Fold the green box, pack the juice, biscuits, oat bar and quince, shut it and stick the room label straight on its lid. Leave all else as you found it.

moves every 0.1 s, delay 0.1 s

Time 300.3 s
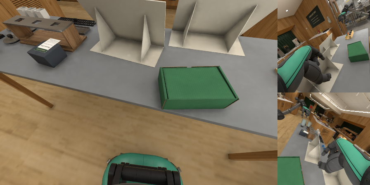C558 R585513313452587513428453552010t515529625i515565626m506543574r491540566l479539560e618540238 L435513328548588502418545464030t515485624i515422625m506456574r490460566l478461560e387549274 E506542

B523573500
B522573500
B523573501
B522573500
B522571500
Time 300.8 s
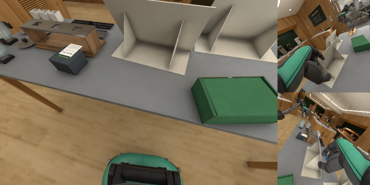C557 R585513313452587513428453552010t515529625i515565626m506543574r491540566l479539560e618540238 L435513328548588502418545464030t515485624i515422625m506456574r490460566l478461560e387549274 E506542

B521568500
B520565501
B519561500
B518556500
B516551500
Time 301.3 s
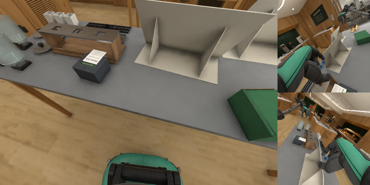C558 R585513313453587513428453552010t515529625i515565626m506543574r491540566l479539560e620540238 L435513328548588502418545464030t515485624i515422625m506456574r490460566l478461560e388549274 E506542

B514546500
B512540500
B510534500
B508527500
B506519500
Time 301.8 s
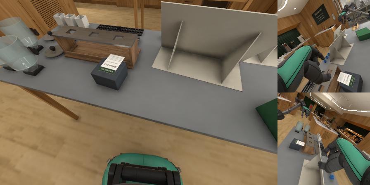C558 R585513313453587513428453552010t515529625i515565626m506543574r491540566l479539560e621540237 L435514328548588502418545464030t515485624i515422625m506456574r490460566l478461560e390549273 E506542

B504511500
hold
hold
hold
hold
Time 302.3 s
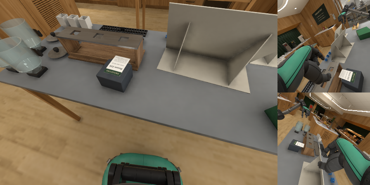C558 R585513313452587513428453552010t515529625i515565626m506543574r491540566l479539560e622540237 L435513328548588502418545464030t515485624i515422625m506456574r490460566l478461560e391549272 E506542

hold
R482502504492509504500t500498500i500502500
R466505507484517508500t500496500i500504500
R457507508479521510500
R456507509479522510500
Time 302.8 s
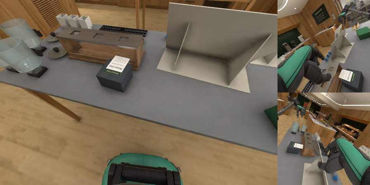C558 R576514315448585508440457568013t515526625i516567626m506543574r491540566l479539560e623540235 L435513328548588502418545464030t515485624i515422625m506456574r490460566l478461560e390549272 E506542

R456507509479522510500
R456507509480522511500
R457507509480523511500
R457507508479523510500
R456507508479522510500
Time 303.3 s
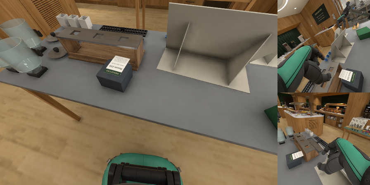C558 R553517319435576501479481596016t515525625i516568626m506543574r491540566l479539560e621539238 L435513328548588502418545464030t515485624i515422625m506456574r490460566l478461560e390549272 E506542

R456507508480522510500e490493523
R456507508480522510500
R457507507480522510500
R457510507479522510500
R457514508479523510500
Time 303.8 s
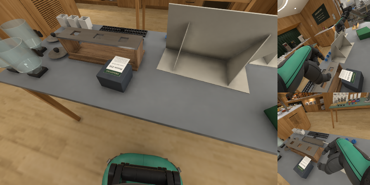C557 R531521323423564502517517597016t515525625i516568626m506543574r491540566l479539560e614536253 L435514329548588502418545464030t515485624i515422625m506456574r490460566l478461560e390549272 E506542

R456523508479523510500
R457532507480522510500
R462545506482519509500e481509520
R468554505484517508500
R473560504486515507500
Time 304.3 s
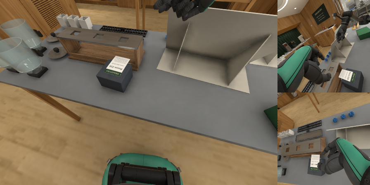C557 R510537327416553512543552573016t515525625i516568626m506543574r491540566l479539560e604539265 L435514328548588502418545464030t515485624i515422625m506456574r490460566l478461560e391549272 E506542

R475562504488513506500
R476563504489512505500
R477558503490511505500e485524506
R485537502493508503500e491514504
R495514500
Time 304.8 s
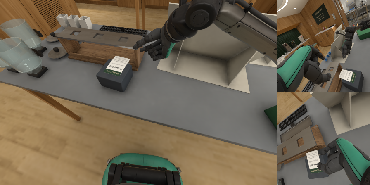C558 R497567330414547520551570550016t515525625i516568626m506543574r491540566l479539560e596551269 L435513328548588502418545464030t515485624i515422625m506456574r490460566l478461560e391549272 E506542

hold
hold
hold
hold
R495512506499501503500
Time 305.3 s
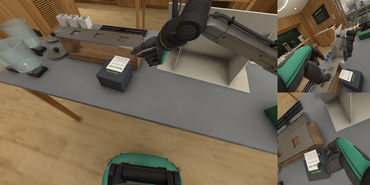C558 R496569330415548521551571549016t515525625i516568626m506543574r491540566l479539560e596551269 L435513328548588502418545464030t515485624i515422625m506456574r490460566l478461560e391549272 E506542

R491525511498503505500
R488532513497503507500
R488528512498503507500
R488523511498503505500
R488516509499503504500
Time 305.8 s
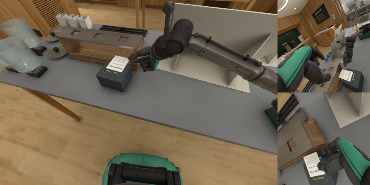C558 R491582336411540523546577543016t515525625i516568626m506543574r491540566l479539560e592559269 L435513328548588502418545464030t515485624i515422625m506456574r490460566l478461560e390549272 E506542

R487509508e489503505
R487504506499501501500
R487500505
R487500503
R492500503
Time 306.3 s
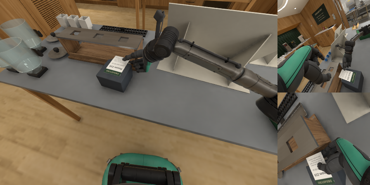C558 R484584339411538524545579542016t515525625i516568626m506543574r491540566l479539560e586561272 L435514328548588502418545464030t515485624i515422625m506456574r490460566l478461560e391549272 E506542

R497499501
hold
hold
hold
R497495499506500495500
R495490498511499489500
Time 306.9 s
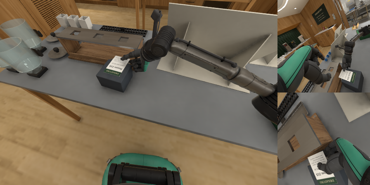C558 R483584339412540526547577544016t515525625i516568626m506543574r491540566l479539560e585560273 L435514328548588502418545464030t515485624i515422625m506456574r490460566l478461560e390549272 E506542

R493489496514499485500
R494492495515499484500
R494494495515499484500e490487509
R495495496515499484500e489487509
R495496496514496483500e489486509
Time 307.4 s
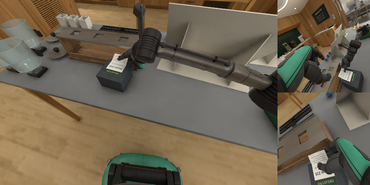C557 R480580338424554536563547561016t515525625i516568626m506543574r491540566l479539560e580554277 L435514328548588502418545464030t515485624i515422625m506456574r490460566l478461560e390549272 E506542

R494497495512493481500
R495497495511492480500
R495497494510492480500
R495497496506490479500
R495497498501487478500e488478507
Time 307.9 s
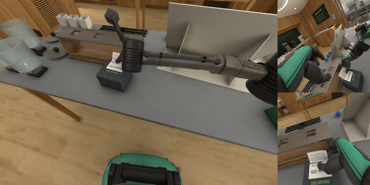C558 R479580335441571538563512576016t515525625i516568626m506543574r491540566l479539560e574547281 L435513328548588502418545464030t515485624i515422625m506456574r490460566l478461560e391549272 E506542

R496497499499487477500e487476507
R497497499499488478500e486479506
R498499499499493486500
hold
hold
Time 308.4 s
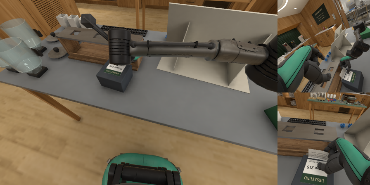C558 R478580335459587528551497586016t515525625i516568626m506543574r491540566l479539560e569539283 L435514328548588502418545464030t515485624i515422625m506456574r490460566l478461560e391549272 E506542

R500500499500500500500
R500499500500499499500t500505500i500496500
R499499501499497494500t500507500i500494500
R499498504497494489500t500507500i500493500
R499497504496493486500t500506500i500493500
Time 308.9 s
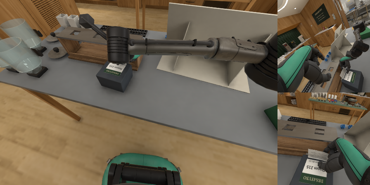C558 R478580335463589526549495587009t515530625i516564626m506543574r491540566l479539560e568538284 L435513328548588502418545464030t515485624i515422625m506456574r490460566l478461560e390549272 E506542

R499496505496493486500t500505500i500493500
R498497504497493486500t500505500i501493500
R498498504498494486500t500506499i501492499e485486502
R499498504499496491500t500506499
R501498504t500505500
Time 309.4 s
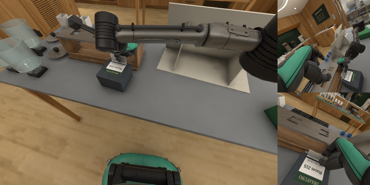C558 R478579337484597517536489593000t515539624i516553626m506543574r491540566l479539560e560531285 L435513328548588502418545464030t515485624i515422625m506456574r490460566l478461560e391549272 E506542

R501499503t500499500
R502499503500500500500t500504498i501493498m501500499r500500499l500500499
Rt501510496i502488496m501500497r500500497l500500497
Rt501514494i502486494
Rt501515495i502488495m500500497r500500497l501500497
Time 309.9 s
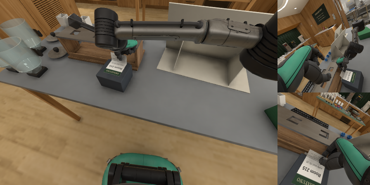C558 R478578339484597517535490593000t515539624i517550625m507543572r491540564l479539557e561531285 L435513328548588502418545464030t515485624i515422625m506456574r490460566l478461560e391549272 E506542

Rm500500497r500500497l501501498
Rt501515495m500500497l501501498
R500500500t501514495m500500497r500500497l500500498
Ri502488495m500500497l500500498
Rm500500497r499500497l500500498
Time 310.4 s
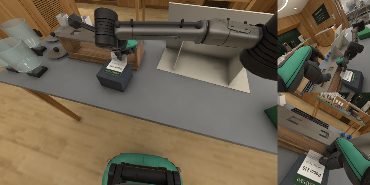C558 R478578338484597517535490593000t515540624i517550625m507543567r491540559l479540554e560531285 L435513328548588502418545464030t515485624i515422625m506456574r490460566l478461560e391549272 E506542

R500499500
R499494498499500500500m500500497r500501498l500501498
R499489495497500501500
R498484493495500502500
R497482491493500503500t501514495m500501499r499501499l500501499
R496479489491500503500
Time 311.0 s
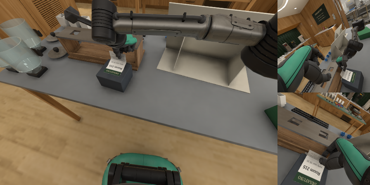C558 R478574336482598512536495593000t515540624i517550625m507543563r491540557l479541551e561530285 L435513328548588502418545464030t515485624i515422625m506456574r490460566l478461560e391549272 E506542

R495477488490500504500
R495475487490500504500m500501500r500502499
R497473486489499504500e498489499
R502466485487499503500e498486499
R509458486486498502500e503479497
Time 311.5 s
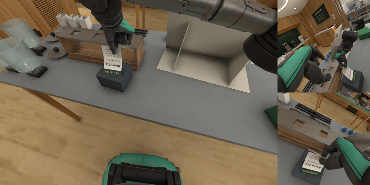C558 R475562329476597494535514593000t515540624i517550625m507545563r490543556l478542551e560525285 L435514328548588502418545464030t515485624i515422625m506456574r490460566l478461560e391549272 E506542

R523454488490493499500e515472494
R536450491496489497500e530463488
R546450492501486496500e539466484
R549451493503484495500e538474483
R550451494504483495500
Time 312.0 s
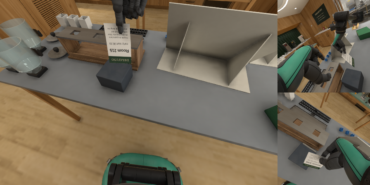C558 R491537323481596482521522595000t515540624i517550625m507545563r490543556l478542551e574510279 L435513328548588502418545464030t515485624i515422625m506456574r490460566l478461560e391549272 E506542

R551452494504484495500
R552453493504484495500
R554455493504484495500
R557460493503485495500e532494478
R560464493503486496500e531495477
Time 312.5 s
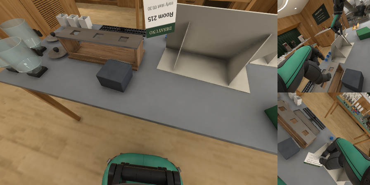C558 R515516321493599485497515599000t515540624i517550625m507545563r490543556l478542551e587506271 L435513328548588502418545464030t515485624i515422625m506456574r490460566l478461560e391549272 E506542

R562467492503487496500e530495475
R559471492503488496500t502514494e528495473
R538482495502492497500e516494482
R514493498e506497492
hold
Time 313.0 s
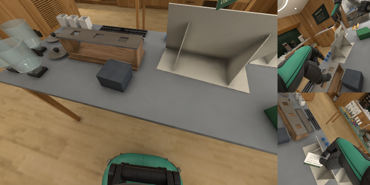C557 R544501317502599490476510597000t515540624i517550625m507545563r490543556l478542551e601504259 L435513328548588502418545464030t515485624i515422625m506456574r490460566l478461560e390549273 E506542

hold
hold
hold
B500499500
R500500500 B498496500
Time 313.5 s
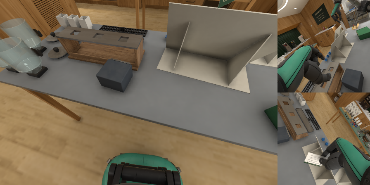C558 R544500317502599490476511597000t515540624i517550625m507545563r490543556l478542551e601503259 L435513328548588502418545464030t515485624i515422625m506456574r490460566l478461560e391549272 E506542

B496491501
B494485502
Rt503514495 B493479502
B491474502
B489470503
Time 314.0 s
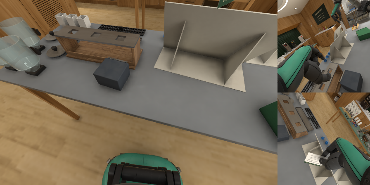C558 R544500317503599490476511597000t515540624i517550625m507545563r490543556l478542551e603503258 L435513328548588502418545464030t515485624i515422625m506456574r490460566l478461560e392549272 E506542

B487465504
B485461504
B484457504
B483453504
B481449505
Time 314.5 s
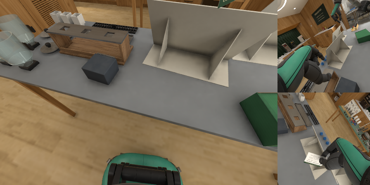C558 R544500317503599490476511597000t515540624i517550625m507545563r490543556l478542551e604503258 L435513328548588502418545464030t515485624i515422625m506456574r490460566l478461560e393549271 E506542

B480446506
B479444506
B479442506
B478440505
B477439506
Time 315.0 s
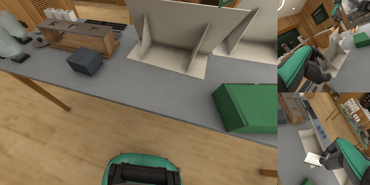C558 R544500317503599490476511597000t515540624i517550625m507545563r490543556l478542551e604503258 L435513328548588502418545464030t515485624i515422625m506456574r490460566l478461560e394549271 E506542

B477438506
B477438506
B477438506
B477439506
B478440506
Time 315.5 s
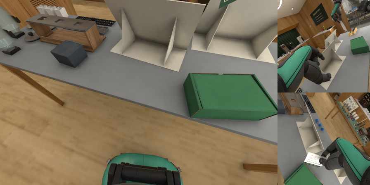C558 R544501317502599490476511597000t515540624i517550625m507545563r490543556l478542551e604503258 L435513328548588502418545464030t515485624i515422625m506456574r490460566l478461560e393549271 E506542

B479442506
B479443506
B480446505
B481449505
B483453505
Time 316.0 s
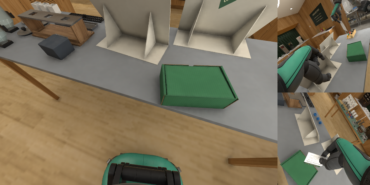C558 R544501317502599490476511597000t515540624i517550625m507545563r490543556l478542551e603503258 L435513328548588502418545464030t515485624i515422625m506456574r490460566l478461560e392549271 E506542

B484456504
B485460504
B486464503
B488469503
B490474502
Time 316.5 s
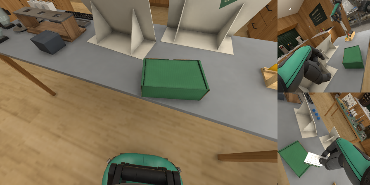C558 R544501317502599490476511597000t515540624i517550625m507545563r490543556l478542551e602503258 L435513328548588502418545464030t515485624i515422625m506456574r490460566l478461560e391549272 E506542

B492478503
B494483502
B496489501
hold
hold
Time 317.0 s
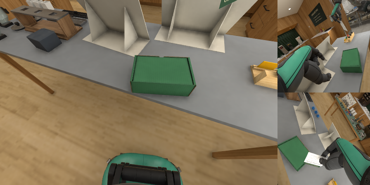C557 R544501317502599490476511597000t515540624i517550625m507545563r490543556l478542551e601503259 L435513328547588502418545464030t515485624i515422625m506456574r490460566l478461560e390549273 E506542

hold
hold
hold
R495518503495505501500 L522517501501504505500t500499500i500501500
R488536508490510501500 L541536503502508509500t500493500i500507500
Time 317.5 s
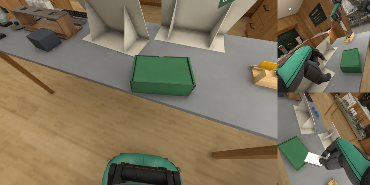C558 R544501317502599489477511597000t515540624i517550625m507545563r490543556l478542551e601504259 L435514328547588502418545464030t515485624i515422625m506456574r490460566l478461560e391550273 E506542

R484547512486513502500 L552548505502510512500t500488500i500512500
R485546512486513502500 L552547505502510512500t500492500i500508500
R485546510487513502500e491512514 L553546503502510511500t501490498i501510498m500500499r500500499l501500499
R485545509487513502500e492512512 L552546502502510511500t500501500i500502500m500500501r501500500l501500500
R485545509487513502500e491513512 L552545502502510511500t500499500i500501500m500500501r501500500
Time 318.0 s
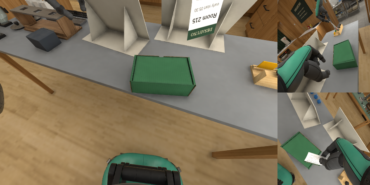C558 R536524322494594467498533594000t515540624i517550625m507545563r490543556l478542551e597511267 L461538330529596498406528481011t516472624i516435624m506456574r490460566l479461559e400558278 E506542

R486547509487513502500t504514495i502489496 L552546503502510511500t501486496i502514496m500500499r500500498l500500499
R486547510487513502500 L552546504503510511500t500500501i499500500m500500499r499500500l500501500
R486546510487513502500 L551546503503510511500t500497500i500502500l500501500
R485545509487513502500 L551546502503510512500t501489497i501510497m500500498r500499498l500500498
R486543508488512501500 L548543502502510511500t499503501i499497501m500500501r500500501l500499500
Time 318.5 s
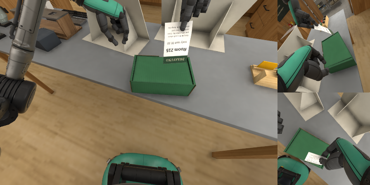C558 R528547326481583448517555582000t516540624i517551625m507545563r490543556l478542551e591520274 L486561331508600498400508500006t516468624i516439624m506456573r490460566l479461559e415563285 E506542

R491528505493508501500 L531528502502506507500i499493502r500500501l500500501
R497510502 L512510501
hold
hold
hold
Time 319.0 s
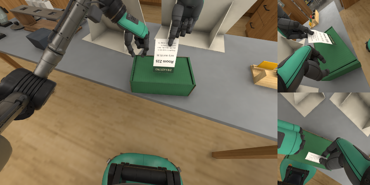C558 R525557328475578443524562575000t516540624i517551625m507545563r490543556l478542551e588523276 L497571332500600500400500507011t514472625i515435625m506456574r490460566l478461560e421563287 E506542

hold
R501500501 L500500501
L500500501
hold
hold
